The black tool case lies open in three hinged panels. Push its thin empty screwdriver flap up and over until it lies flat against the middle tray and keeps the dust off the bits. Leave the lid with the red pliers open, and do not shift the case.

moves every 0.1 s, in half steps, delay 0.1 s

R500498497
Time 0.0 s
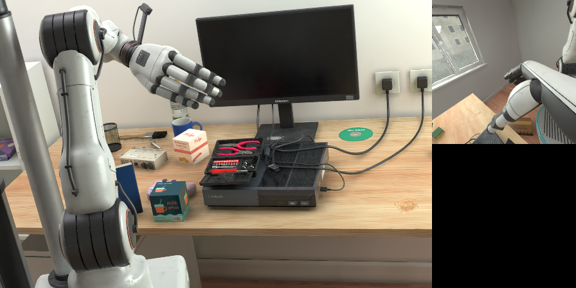C523 R478620617582557501517478404136t521485675i530648677m506649678r482650673l460647646e421567547

Rt510505502i500505498m500501500
Rt552537501i502521490m500513498r500506498l500501499
R502500499t582581481i505540476m500532493r498517494l496506496
Rt572616452i507548465m500549483r495541479l491514490
Rt515623433i506535472m501551472r494541476l485526478
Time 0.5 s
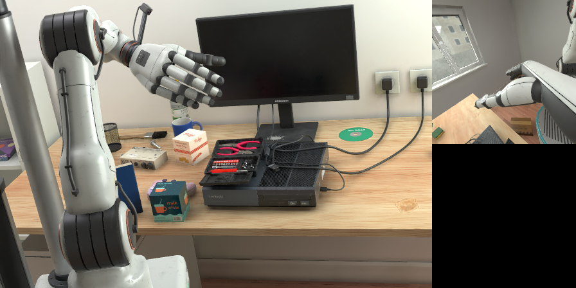C523 R478620617582557501517477404114t592538669i533674665m505672674r481662669l459647646e421567547

Rt475588448i503517484m501534475r495534475l487524478
Ri502508492m501516486l492514486
Rt483513494i501508490m500506493r499509491l496506493
Rt493504498l498504495
R500502497500498500500
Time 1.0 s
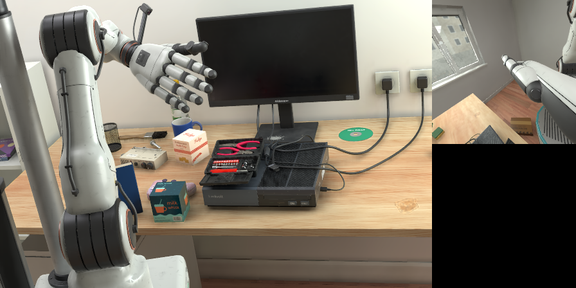C523 R478620617582557501517477404041t582646606i537699643m506717646r475705640l445670627e421567547

R500508497497496500500l500501499
R498520494493492500500l500500499
R498536491488486501500
R498554487482480503500l499501498
R496568485479474506500l499505494
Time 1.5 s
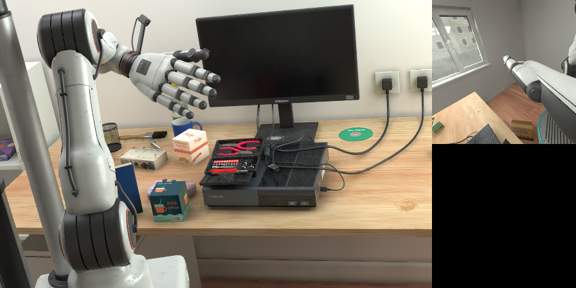C523 R478626616582558504525471408040t579648605i537699643m506718644r475706638l445668629e421567546

R495576484478472504500
R494578479476472505500l499505494
R494578479476472505500l499504495
R495578476476470505500
R495578476475470504500
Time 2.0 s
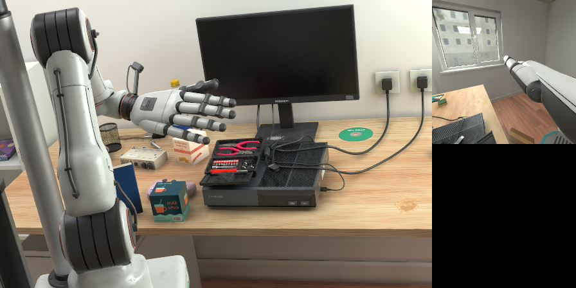C523 R476648612577562512549454426040t579648605i537699643m506718644r475706638l445670627e419565542

R493576475475472504500
R495580476474472505500
R495580476475472507500
R495580476475470507500
R493580475476470505500
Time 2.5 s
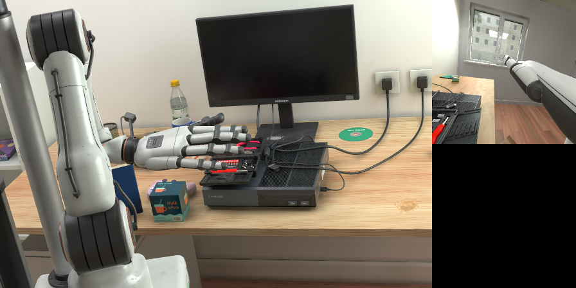C523 R474670606571568518567442455040t579648605i537699643m506718644r475706638l444670626e417566543

R493580478476472505500
R493582480474472505500
R493584480474470505500
R491588482476470505500
R490588487476472505500
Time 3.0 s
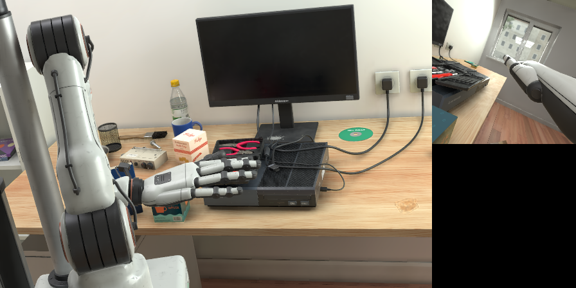C523 R472694601563575520578438491040t579648605i537699643m506718644r475706638l444670626e414570550

R487590492476472505500
R485586494478474504500
R486574498481478505500
R490554500487484502500
R493534500492488503500
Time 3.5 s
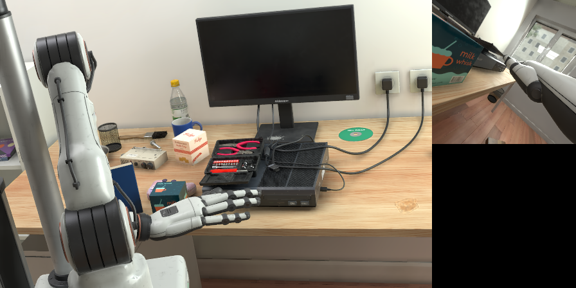C523 R468717600556581518578441521040t579648605i537699643m506718644r475706638l444670626e410581564

R494516499497494502500
R499504498
hold
hold
hold
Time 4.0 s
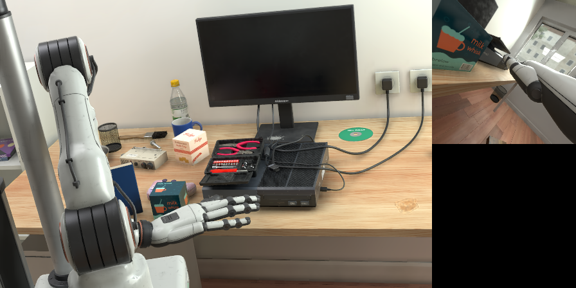C523 R467720600555582518578442525040t579648605i537699643m506718644r475706638l444670626e409584567

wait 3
R502498499
hold
hold
R500500500
R501508512
R504514525
R506510538
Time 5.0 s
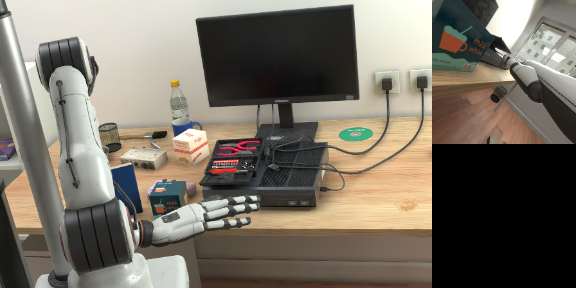C523 R467721602555582518578442525040t579648605i537699643m506718644r475706638l444670626e410584568

R508502544
R509484541
R505466534
R503450520
R501440514501500502500
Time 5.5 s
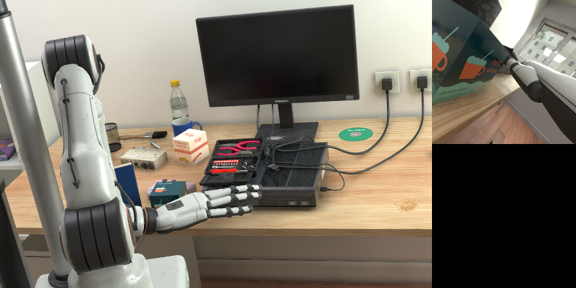C523 R469717612554582518578443526040t579648605i537699643m506718644r475706638l444670626e413584568

R494432522498500507500
R485428536496500511500
R469432556493500518500
R459444569493500523500
R455456579492500526500
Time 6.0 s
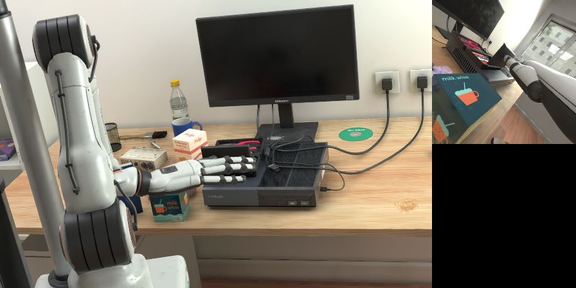C523 R464701622545588514584453527040t579648606i537699643m506718644r475706638l444670626e416570551

R458472580492500526500
R467490575494498522500
R476506571495498516500
R486522558498500511500
R496530538501500504500
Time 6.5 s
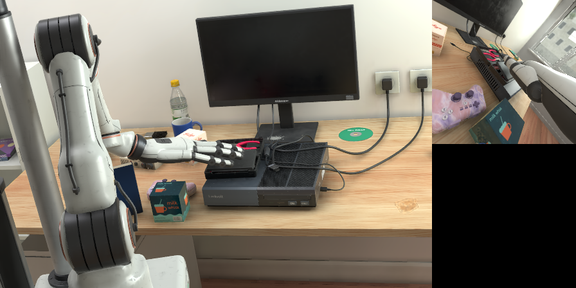C523 R454698643527596508591472530040t579648605i537699643m506718644r475706638l444670626e417570551

R502532519
R502528506
R502524499i501504495
R502526496i502503496m500499502
Ri502502497
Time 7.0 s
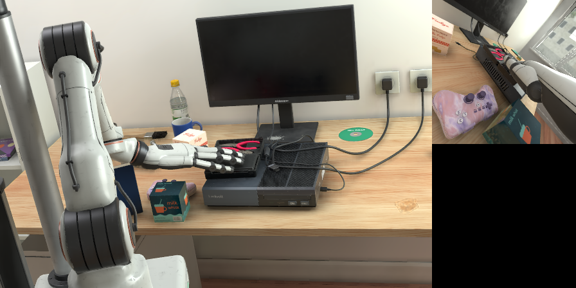C523 R454704647528596509591471529042t579648605i536704638m506719643r475706638l444670626e416575558

R504514495i503500498m500498503
Ri502495504m500497504
Ri503499498m500496505
Ri503495503r500499501
R504514495494498512500i504500496
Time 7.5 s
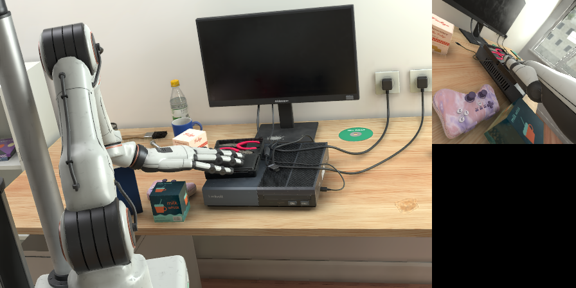C523 R454705647529595510591469529044t579648605i537705636m506720642r475706638l444670626e416576559

R502518496494500515500i503500498
R501524494493500518500i502499500m500495506
R501528494492498519500i501499500m500493508r500497503
R504528495493498520500i501498502m501491511r500495506
R505530494493498520500m501490512
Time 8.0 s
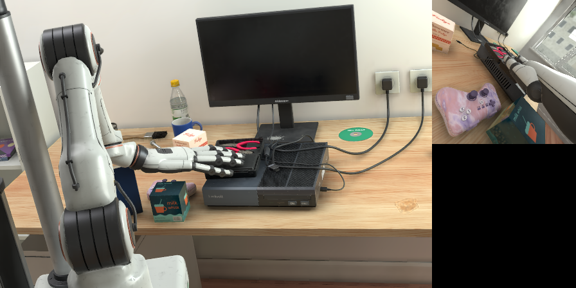C523 R453707647528596509591471528047t579648605i539707630m505724636r474710633l444670626e416576560

Ri501497505r500494507
Ri501496507m501488514r500493509
Rm502487515r501492509
Ri501495507m502486516r501492510
Ri501495507m502482520r501491511
R504528489489498526500i501495507m502482520
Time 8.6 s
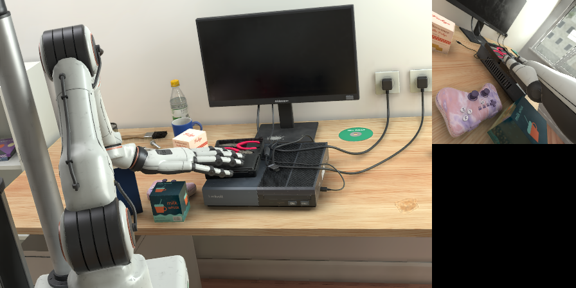C523 R453707648529595510591469528047t579648605i539708631m505724637r474710633l444670626e415577561

R503532490i501495507m503481521r501489512
Ri501494508m503480522r502488514
R504532489489496526500i501494509m503482520r502487515
Ri500492510m503480521r502487515
Ri500492510m503479522
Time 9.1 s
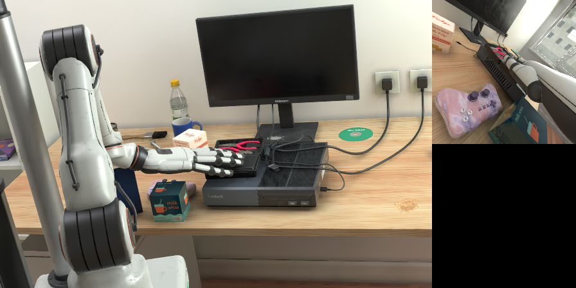C523 R453707648529595510591470528046t579648605i539707634m505722639r474709634l444670626e415577561

R504532489i500494507m503478523
R508518491i500494507m503477523r502487513
R512500493r502488513
R516478498i500495506m504479520r502488512
R518464497490498523500i499495505m504481517
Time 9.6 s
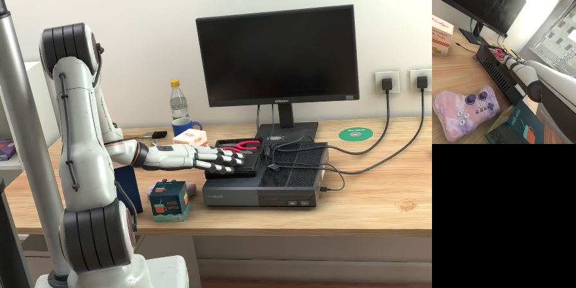C523 R454704648528596510591471528040t579648605i539701641m505716647r474703642l444670626e416575559

R514460489494498512500i499501498m504484514r502493506
R509460476502498499500i500504495m503490508r500505495
R504462459505498486500i500506493m501501499r499510490
R504462449507498480500m498515487r499511489
R504472439507500477500m497517484
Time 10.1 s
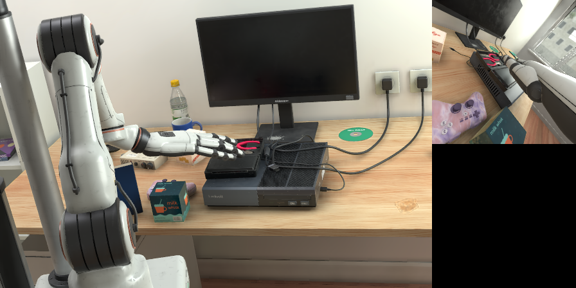C523 R457693644529595510591469529031t579648605i538702639m509698663r476699645l444670626e418569550

R504482432507500477500m497513487
R504490429507500477500m499507492
R502496433505502481500r500501499
R501500452504502485500
R503502468
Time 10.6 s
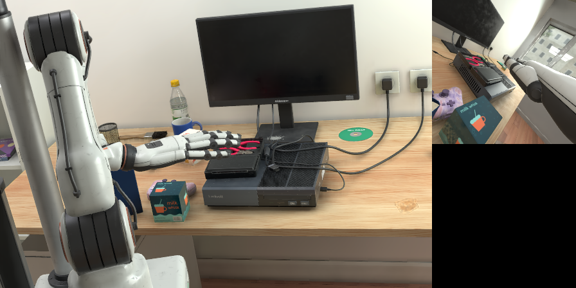C523 R458688627548586516582449527041t579648605i538704638m506717645r475705639l444670626e415566543

R502502483500500497500
hold
hold
hold
hold
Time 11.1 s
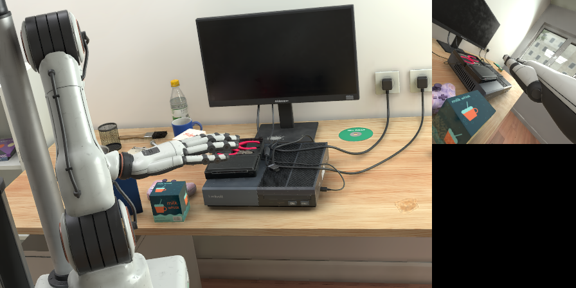C523 R459688623551584517580446526042t579648605i538704638m506718645r475706638l444670626e414566543

hold
hold
hold
hold
hold
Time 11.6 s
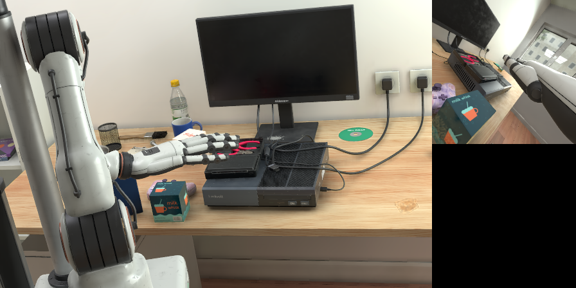C523 R459688623551584517580446526042t579648605i538704638m506718645r475706638l444670626e414566543

hold
hold
hold
hold
hold
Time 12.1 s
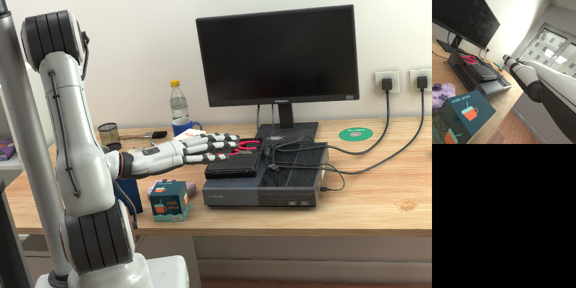C523 R459688623551584517580446526042t579648605i538704638m506718645r475706638l444670626e414566543

done
